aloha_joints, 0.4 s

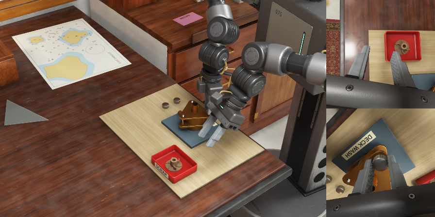R joints 125 -12 -125 96 -44 30 -146, 462 50 111, 0 0 -100, 24 97 0, 25. L joints 118 37 -110 117 -69 -15 -14, 591 246 181, 56 -2 -83, -3 -100 0, 37. Torso joints 618. Base. Camera 1146 1081 1065, -35 -71 -62, -90 44 1
[2.062, 0.650, -1.927, 2.044, -1.212, -0.260, -0.239, 0.34, 2.174, -0.216, -2.174, 1.674, -0.772, 0.516, -2.550, 0.23, 0.618, 0.000, 0.000, 0.000]

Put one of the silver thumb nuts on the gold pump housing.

[2.062, 0.650, -1.927, 2.043, -1.212, -0.260, -0.239, 0.34, 2.168, -0.217, -2.178, 1.673, -0.771, 0.512, -2.553, 0.14, 0.618, 0.000, 0.000, 0.000]
